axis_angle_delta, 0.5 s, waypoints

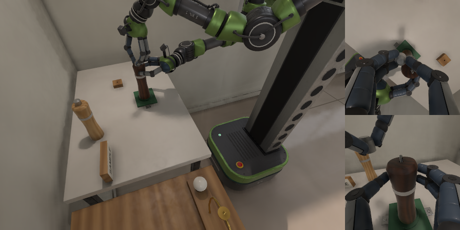R 656 -158 165, 99 -14 -9, -14 -99 0, 46, tips 0 -31 145, 12 33 146, -12 31 146. L 672 -117 231, 19 15 -97, 63 -78 0, 10, tips 0 13 144, 12 -14 147, -12 -14 146. Base. Camera 724 511 564, -20 -66 -73, -95 32 -3

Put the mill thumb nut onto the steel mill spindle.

right position: 0.0 0.0 0.0; gripper: 3.2; thumb: 0.0 1.2 -0.3; index: 0.0 -1.2 -0.2; middle: 0.0 -1.0 -0.2
left position: -0.9 -4.7 -0.3; rotation: -0.02 -0.02 1.00 2.9; gripper: 0.0; thumb: 0.0 -0.7 -0.3; index: 0.0 0.7 -0.2; middle: 0.0 0.7 -0.3
base: 0.0 0.0 0.0
